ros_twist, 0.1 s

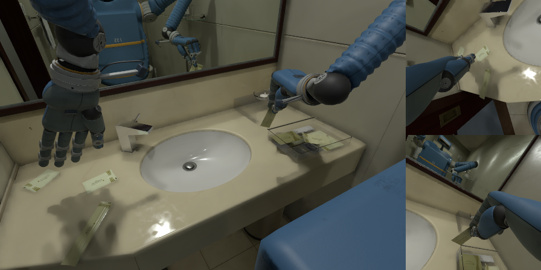R 681 -371 181, 48 -17 -86, 79 -34 51, 0, tips 18 61 199, 30 84 200, 11 72 101, -19 69 90. L 582 300 203, -50 19 -84, -83 -39 41, 45, tips 92 -165 118, 47 -228 154, 8 -245 163, -30 -231 155. Camera 99 212 557, 76 -36 -54, -45 -89 -4

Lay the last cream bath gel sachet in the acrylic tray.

right_twist: {linear: {x: -0.037, y: -0.216, z: -0.008}, angular: {x: 0.02, y: 0.06, z: -0.68}}
right_gripper: {position: 0.000}
right_thumb: {thumb_x: 0.000, thumb_y: 0.000, thumb_z: 0.000}
right_index: {index_x: 0.000, index_y: 0.000, index_z: 0.000}
right_middle: {middle_x: 0.000, middle_y: 0.000, middle_z: 0.000}
right_ring: {ring_x: 0.000, ring_y: 0.000, ring_z: 0.000}
left_twist: {linear: {x: 0.000, y: 0.000, z: 0.000}, angular: {x: 0.00, y: 0.00, z: 0.00}}
left_gripper: {position: 0.045}
left_thumb: {thumb_x: 0.000, thumb_y: 0.000, thumb_z: 0.000}
left_index: {index_x: 0.000, index_y: 0.000, index_z: 0.000}
left_middle: {middle_x: 0.000, middle_y: 0.000, middle_z: 0.000}
left_ring: {ring_x: 0.000, ring_y: 0.000, ring_z: 0.000}
